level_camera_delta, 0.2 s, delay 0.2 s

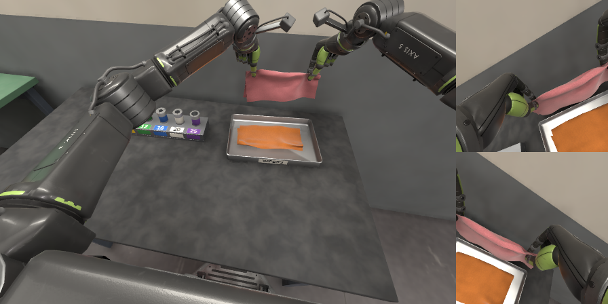R 267 312 559, -17 99 4, 10 -2 99, 0, tips 15 37 124, 16 53 125, 6 45 64, -10 43 57, -22 42 52. L 85 311 577, 18 98 9, -10 10 -99, 0, tips 15 -40 124, 16 -53 126, 6 -45 64, -10 -42 58, -21 -41 52. Base. Head 10 52. Camera 541, 0 79 61, 100 0 0

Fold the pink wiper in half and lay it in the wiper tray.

R501570496500500500500t500506498i500494498m500500499r500500500l501500500 L501570496500500500500t500493498i501508498m500500500r500500500l501501501 B500500500
